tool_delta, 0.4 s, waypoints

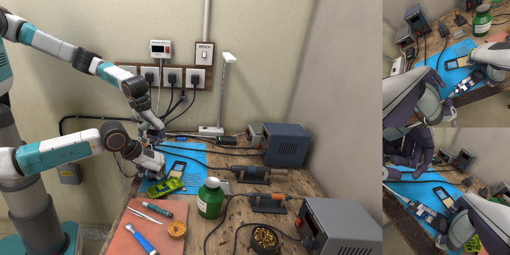R -114 465 573, -4 99 16, 98 1 22, 28, tips 15 15 121, 15 80 123, 6 36 87, -9 31 78, -18 32 70. L -146 406 680, -28 94 -21, -94 -31 -12, 10, tips 17 -27 104, 18 -69 105, 6 -36 87, -8 -32 78, -18 -32 70. Camera 482, 2 43 90, 100 -4 0

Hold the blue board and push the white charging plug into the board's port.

R501497494500500500501t500499500i500500500m500500499r500500499l500500500 L499499500500500500501t500501501i500500500m500500500r500501499l500500501
